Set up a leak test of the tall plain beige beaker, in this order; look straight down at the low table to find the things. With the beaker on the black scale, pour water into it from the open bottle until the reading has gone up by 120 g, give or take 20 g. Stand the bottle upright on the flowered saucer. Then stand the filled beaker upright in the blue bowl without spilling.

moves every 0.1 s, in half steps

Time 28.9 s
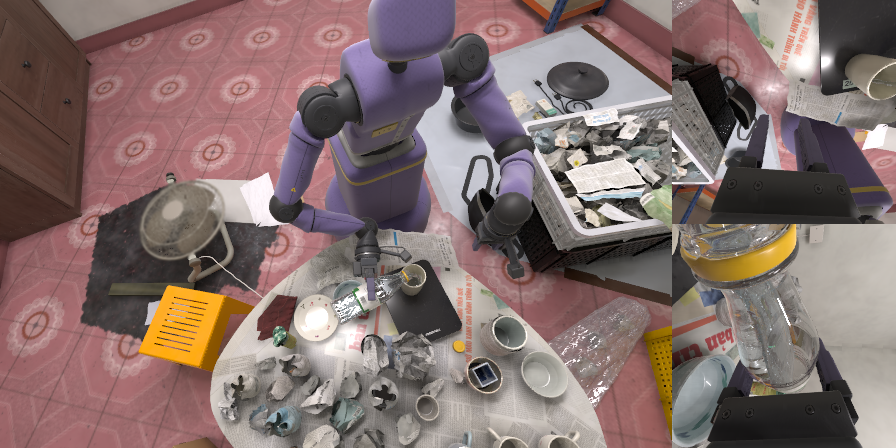C562 R496700298502516401506402484060e447663351 L566688326500600500400500501034e585658376

R501496502499500502500
R500496500
R500496500499500502500
R501494502
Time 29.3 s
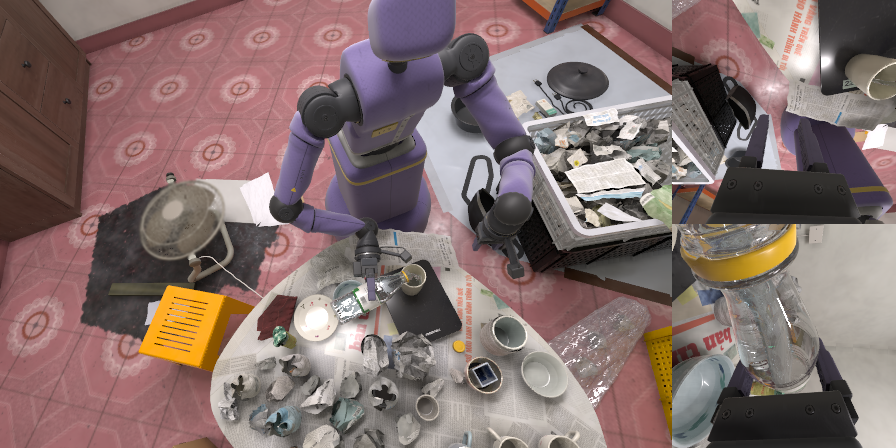C562 R496699298502516401508402484060e447663351 L566688326500600500400500501034e585658376

hold
R499496502499500502500
hold
R501496502
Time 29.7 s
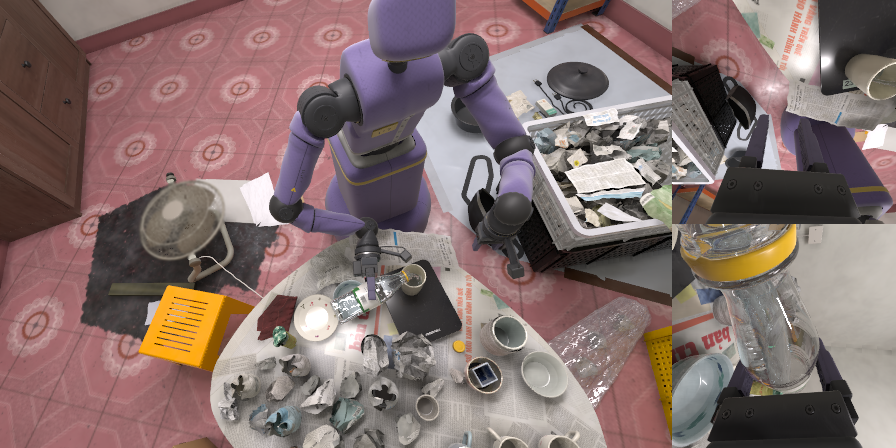C562 R496699298502516401509402485060e447663351 L566688326500600500400500501034e585658376

hold
hold
hold
hold
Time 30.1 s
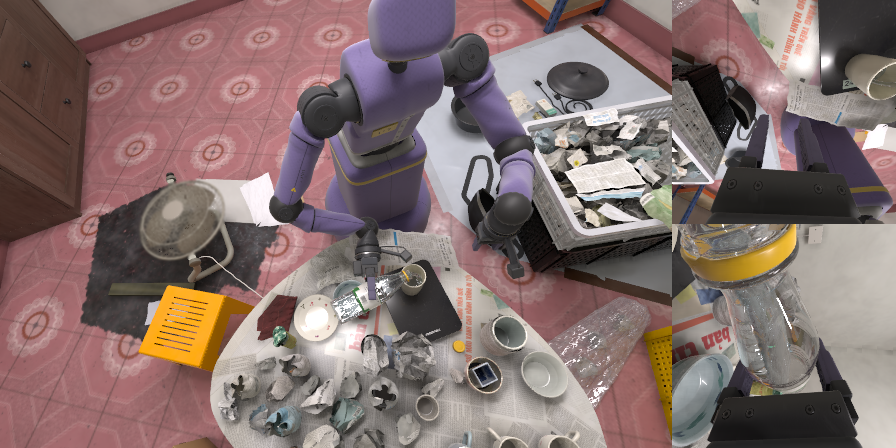C562 R496699298502516401509402485060e447663351 L566688326500600500400500501034e585658376

hold
hold
R500496500498500501500
hold
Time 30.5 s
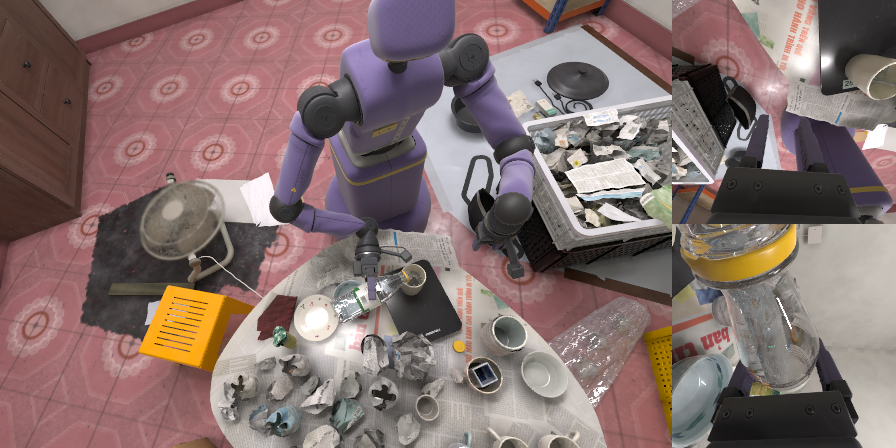C562 R496699298502515401509401485060e447663351 L566688326500600500400500501034e585658376

hold
R501502502503500495500
R501510502507500488500
R499516502511500480500
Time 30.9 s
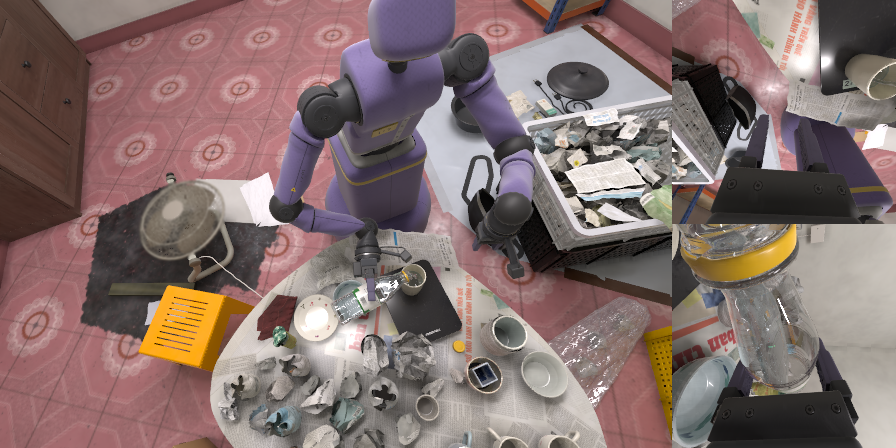C562 R496701298503518402502402482060e447663351 L566688326500600500400500501034e585658376

R499518502513500473500
R494512502514498471500
R488498501514498469500
R482482501515498466500
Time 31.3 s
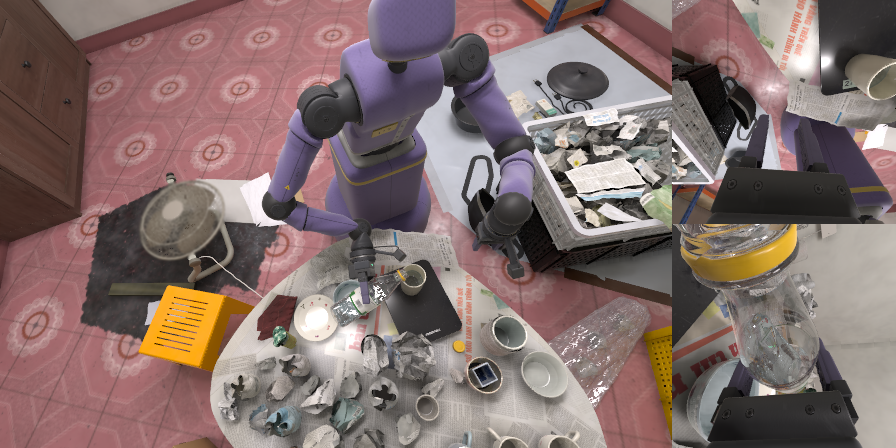C562 R494702298509528405479407470060e443661352 L566688326500600500400500501034e585658376

R477468499514496469500
R474462497514496469500
R475462499513496467500
R472468498513496467500
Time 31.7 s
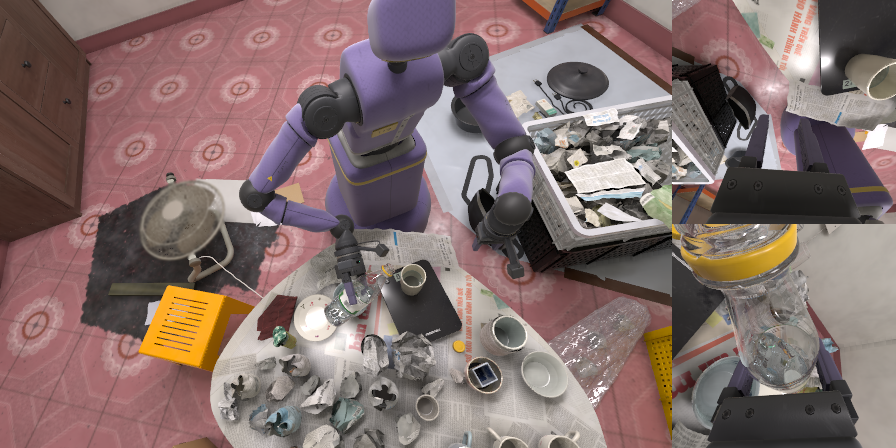C562 R488695298521536409457420459060e433651353 L566688326500600500400500501034e585658376

R468476497514498469500
R462488497514500469500
R457498496516502468500
R455504496516502470500
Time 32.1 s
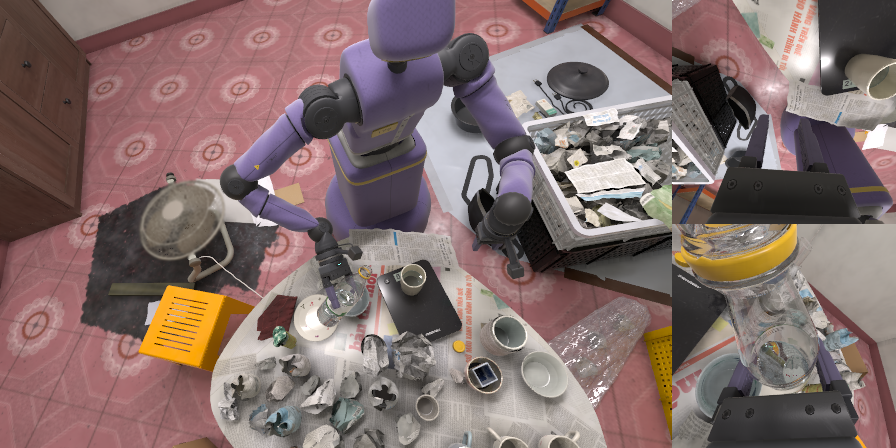C562 R480693296531540414439439450060e426640356 L566688326500600500400500501034e585658376

R453506497516504470500
R453506497516504470500
R455506496516502470500
R455506496516502468500
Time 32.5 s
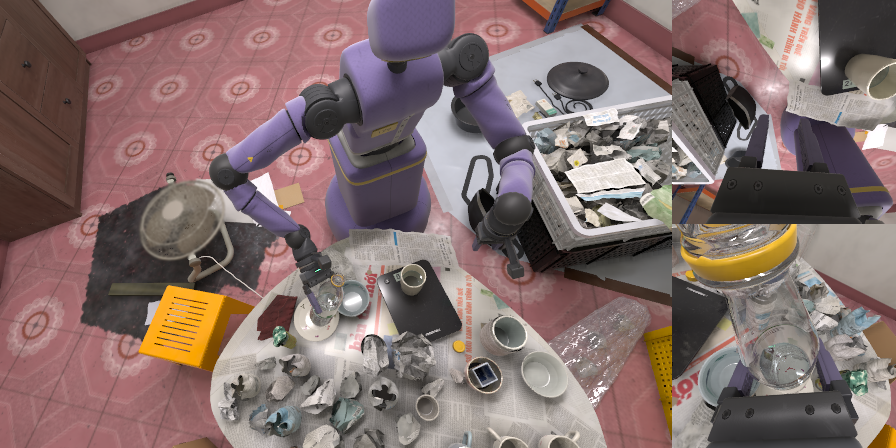C562 R470695295540543419426462444060e423634358 L566688326500600500400500501034e585658376

R453506497516504468500
R453506497518504470500
R455506496518504470500
R460514497515504473500
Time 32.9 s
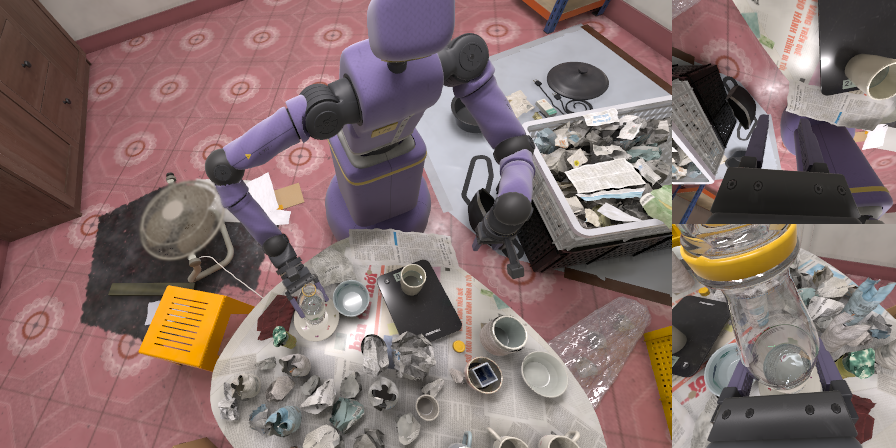C562 R460698294548543424419488442060e421631359 L566688326500600500400500501034e585658376

R468522497510502478500
R481534499508502485500
R492542500504502493500
R499540502
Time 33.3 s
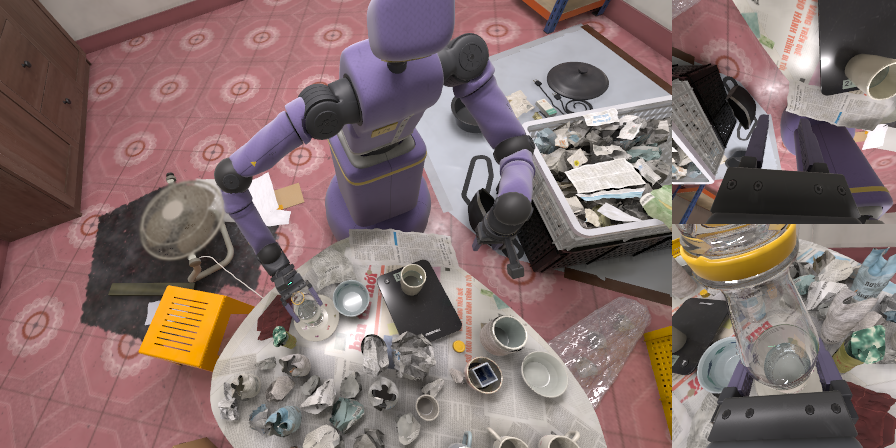C562 R456705294552542425418499443060e423638358 L566688326500600500400500501034e585658376

R501534504
R501522504502500499500
R501508502
R501500502
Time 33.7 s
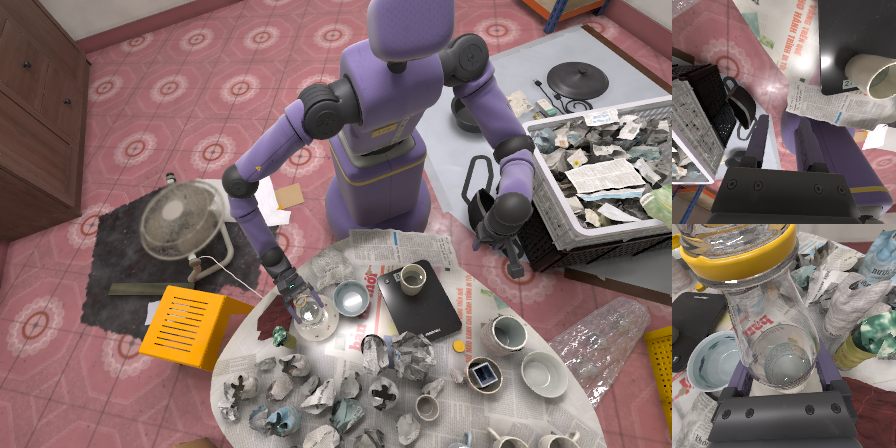C562 R456711294552543426418500442060e426643358 L566688326500600500400500501034e585658376

hold
hold
hold
hold
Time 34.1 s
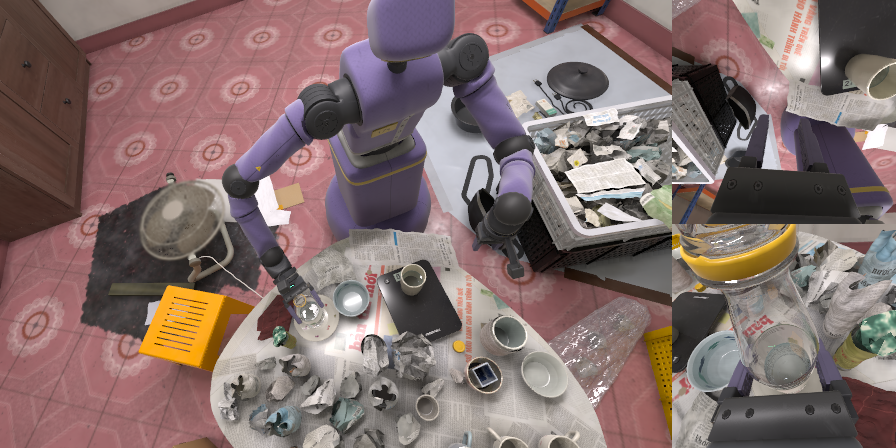C562 R456711294552543426418500443060e426643358 L566688326500600500400500501034e585658376

R503498503
hold
hold
hold
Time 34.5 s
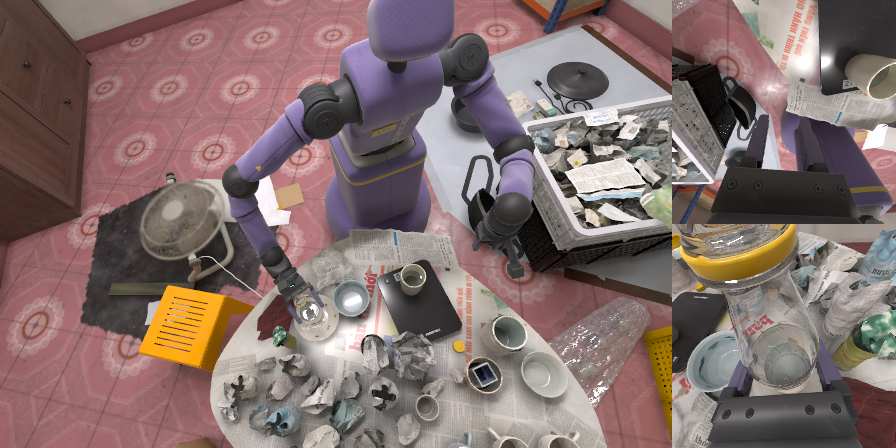C562 R456711294552542426418499443060e426643358 L566688326500600500400500501034e585658376

R501498504499500498514
hold
hold
hold
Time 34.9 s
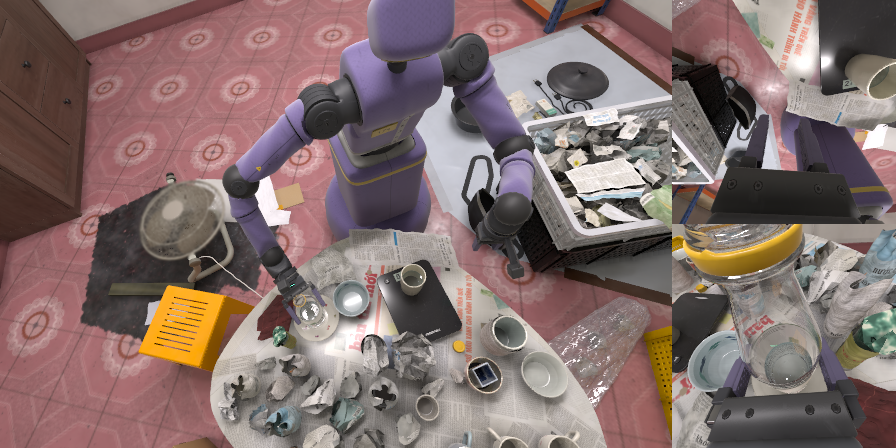C562 R456711294552542426418500443068e426643358 L566688326500600500400500501034e585658376

R495490510
R483480528
R471464542
R462448549
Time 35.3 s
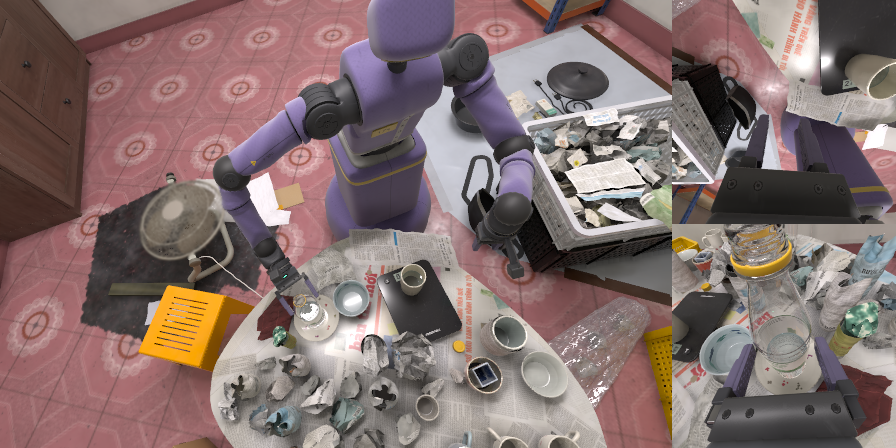C562 R452707299552542426418500443068e423637360 L566688326500600500400500501034e585658376

R463436546501498502500
R468430539503496503500
R484438530507494508497
R504454522510492514500e498442509
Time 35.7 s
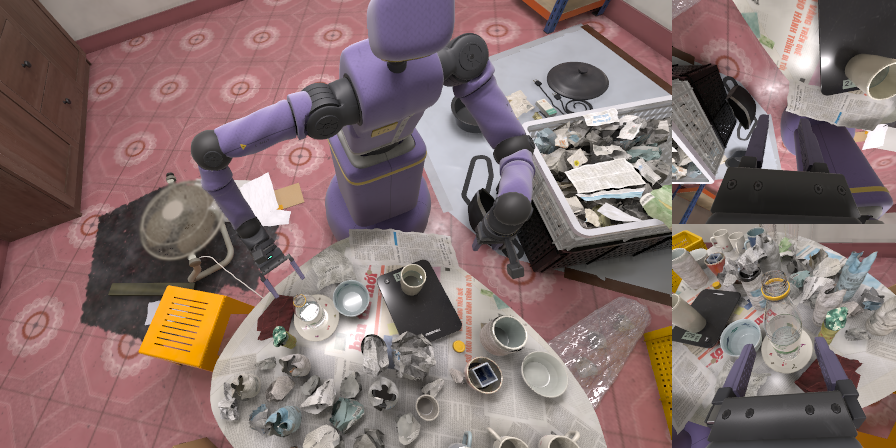C562 R446692308551548429420498440068e420619361 L566688326500600500400500501034e585658376

R522472517514488521493
R533482513517484524500
R537486512520484525490
R539488512519484528500
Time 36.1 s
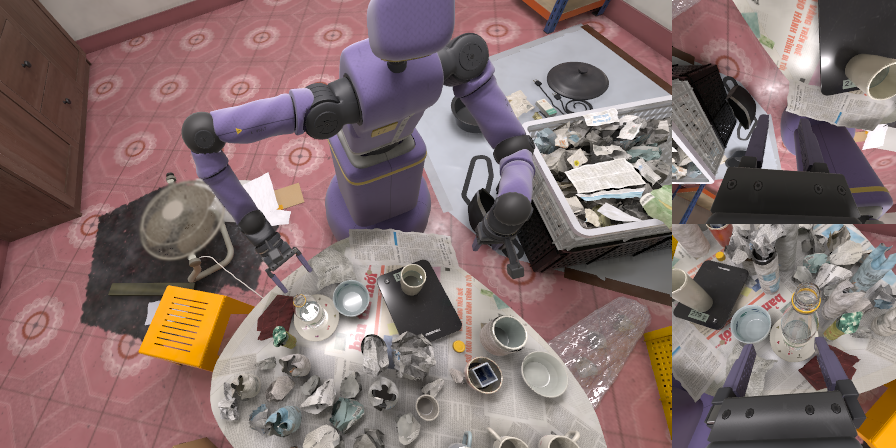C562 R452689310547566442427492432064e420609363 L566688326500600500400500501034e585658376

R539488512519484528500
R539488512520484525496
R539490513521484527493e494516508
R541490513521486527500e491528505
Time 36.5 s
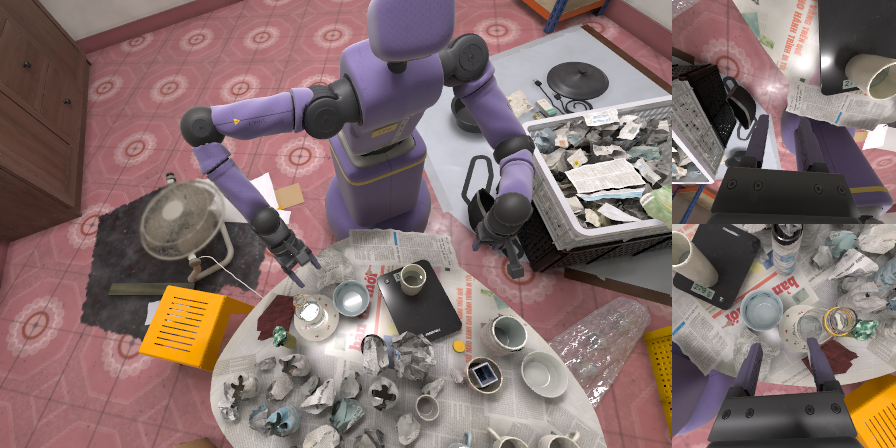C562 R461687312538583459438489422051e420607365 L566688326500600500400500501034e585659376

R539488513521486527496
R537488514521484527500
R537488512521484527497
R535488513520484525500
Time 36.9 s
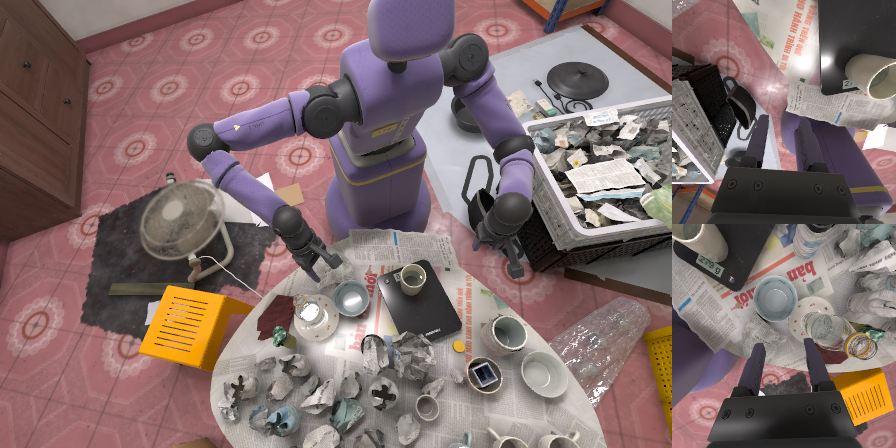C562 R468685314524593474449490415044e420614361 L566688326500600500400500501034e585658376

R537490512518486526497
R543494512517488524500
R558500512514490519500
R575508515510492514500
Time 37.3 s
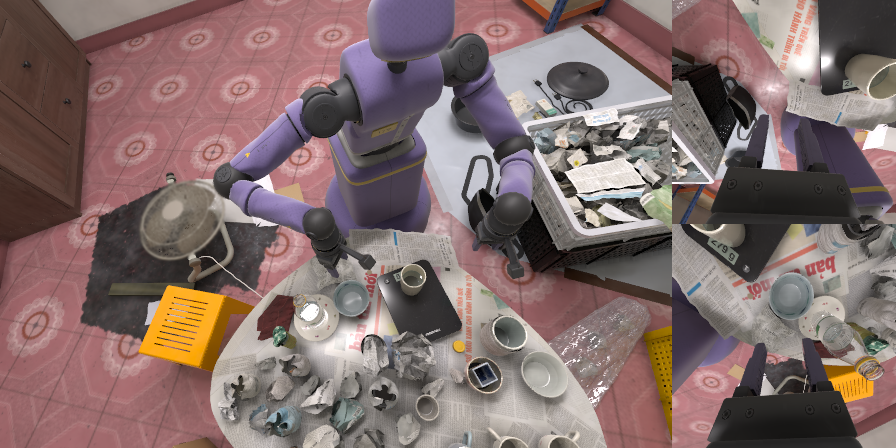C562 R478683317510599488459493409041e426634352 L566688326500600500400500501034e585658376

R588516516507494510497
R599522517505496509500
R603524518504498505500
R603522518504496505500e601542460
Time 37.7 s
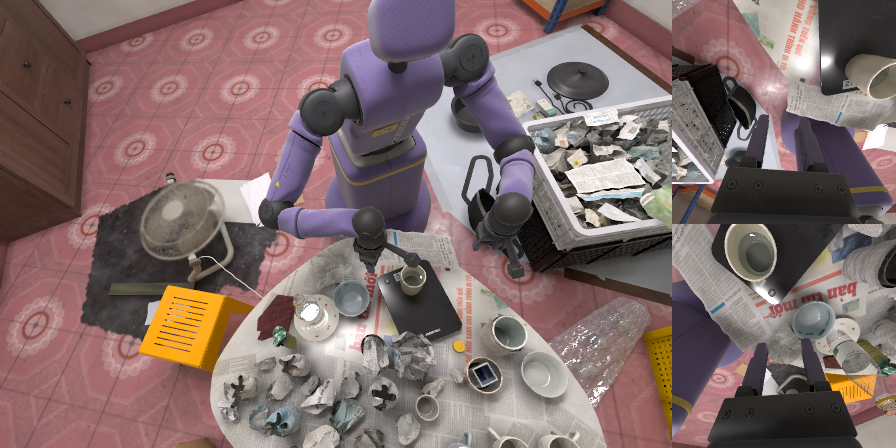C562 R502689320503600493462495408038e446651341 L566688326500600500400500501034e585658376

R603524516504496505497e601524462
R601526516503498503507e597508467
R586528515502498501500e584506480
R564534511502498501500
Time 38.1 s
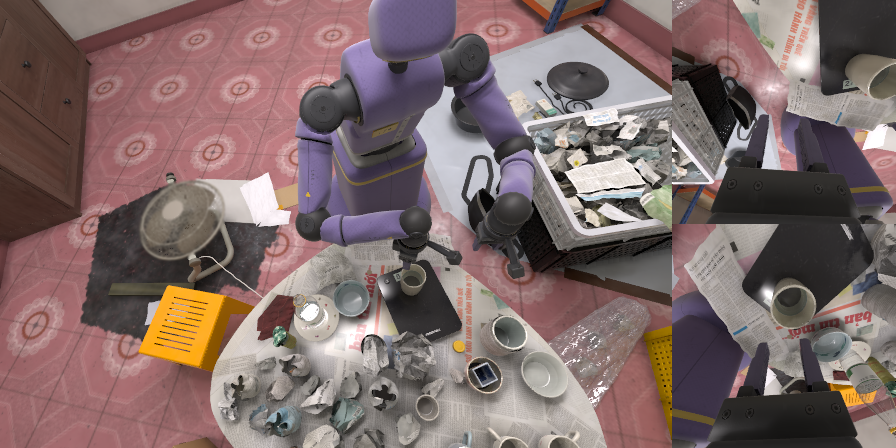C562 R523695323499600496464495407035e467655334 L566688326500600500400500501034e585659376

R542536507
R518530503
R503518503499498498503
R499508502
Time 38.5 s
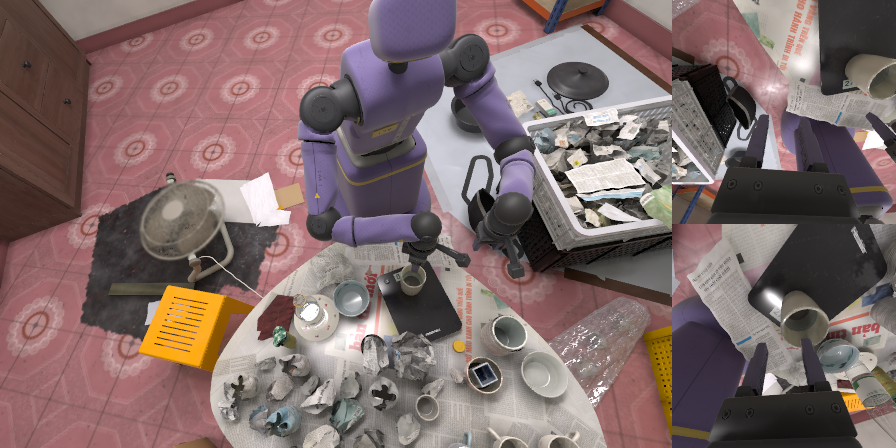C562 R527701323499600496465496406038e472657335 L566688326500600500400500501034e585659376

R498502501500500500496
hold
hold
hold
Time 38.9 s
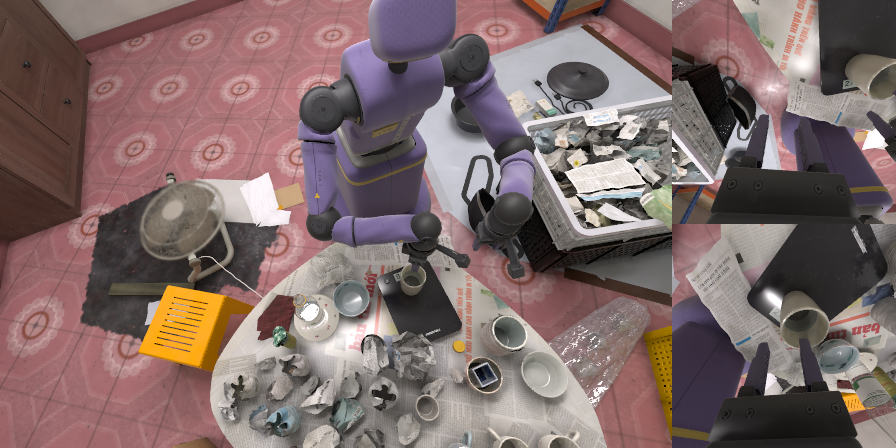C562 R527701323498600496465496406034e472657335 L566688326500600500400500501034e585659376

hold
hold
hold
hold
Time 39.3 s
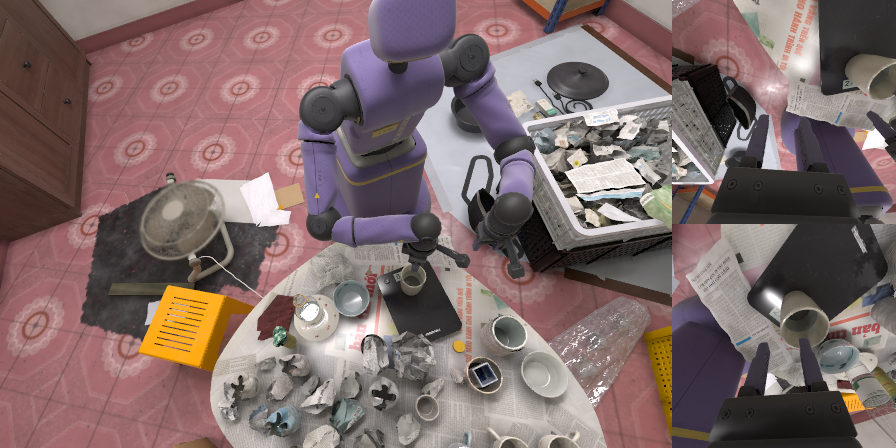C562 R526701323498600496465496406034e472657335 L566688326500600500400500501034e585659376

hold
R498516501
R499536502
R499544502
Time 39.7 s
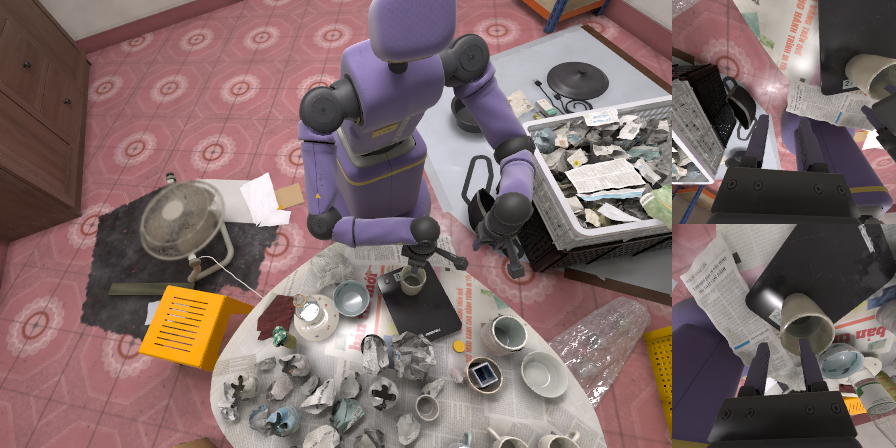C562 R526706323498600496465496406034e472659336 L566688326500600500400500501034e585659376

R498546501
R498534501
R498520501499500498466
R501510502
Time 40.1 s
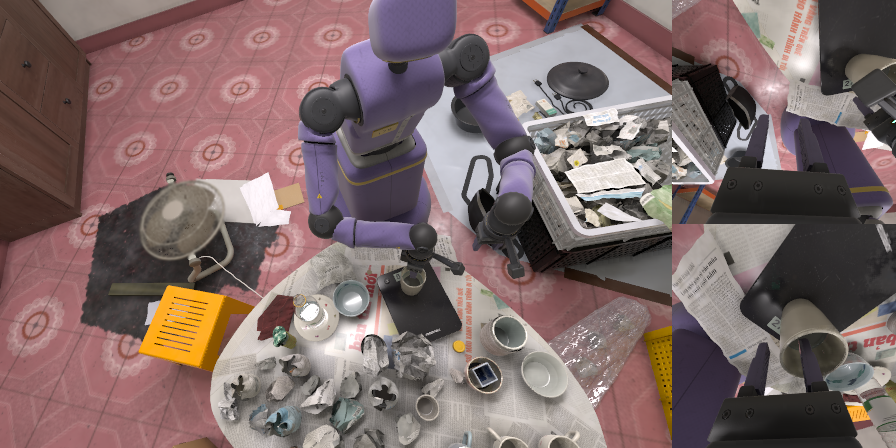C562 R526713323499600496465496406034e472661338 L566688326500600500400500501034e585659376

R501502502500500500500
hold
R498498501
hold
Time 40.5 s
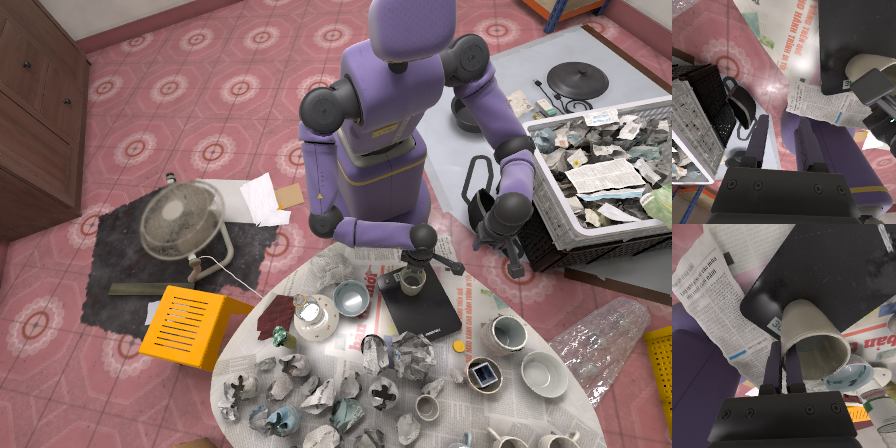C562 R526714323499600496465496406004e473661338 L566688326500600500400500501034e585659376

hold
hold
hold
R498490501
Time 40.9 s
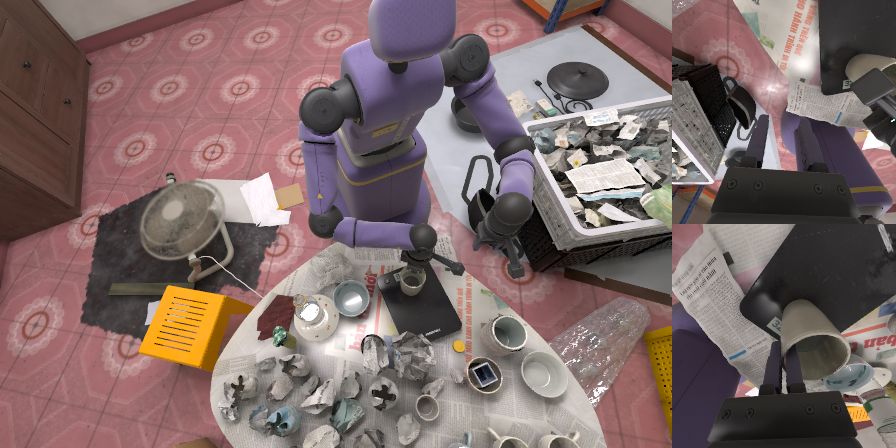C562 R526713323499600496465496406004e472661338 L566688326500600500400500501034e585659376

R496480501
R487466500500502500500
R474454495500506500500
R456450492498508501500
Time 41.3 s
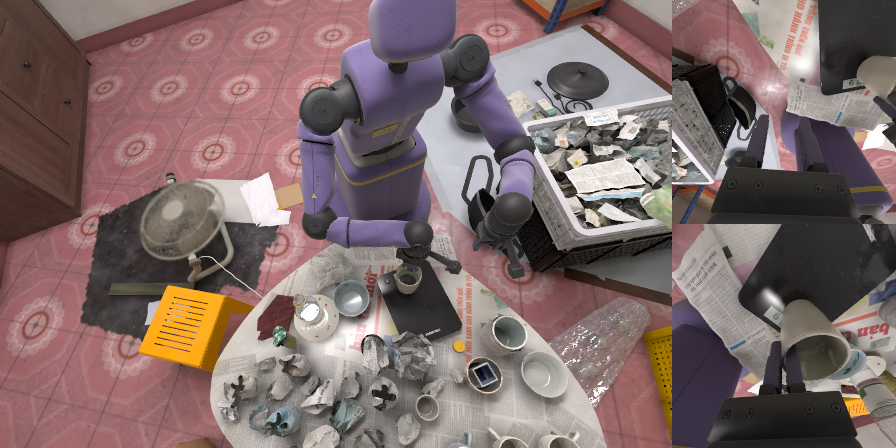C562 R522706322499600497462496407004e469659337 L566688326500600500400500501034e585659376

R438452489498510501500
R425464486500514500500
R414476484500516500500
R408490483501516502500
